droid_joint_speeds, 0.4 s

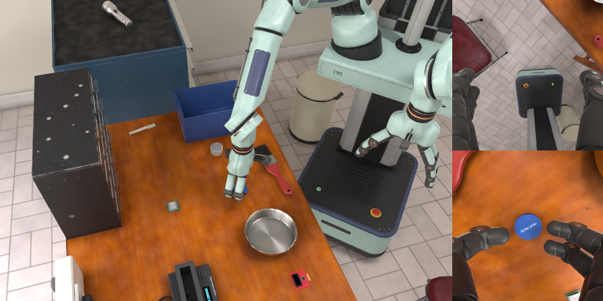R joints 3 59 -10 80 -30 47 -17, 678 -298 29, 0 0 -100, 98 18 0, 48, tips 0 -36 159, 15 35 160, -15 35 160. L joints -32 37 -20 100 -26 60 96, 575 94 255, 0 0 -100, 0 -100 0, 152, tips 0 92 177, 15 -91 178, -15 -91 178. Torso joints 541. Camera 1392 41 1084, -58 -32 -75, -48 88 0

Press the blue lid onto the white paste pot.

[0.02, 0.09, 0.00, -0.02, 0.01, -0.09, 0.04, 0.68, 0.000, 0.000, 0.000, 0.000, 0.000, 0.000, 0.000, 0.000, 0.000, 0.00, 0.00, 0.00, 0.00, 0.00, 0.00, 0.00, 0.00, 0.000, 0.000, 0.000, 0.000, 0.000, 0.000, 0.000, 0.000, 0.000, 0.000]
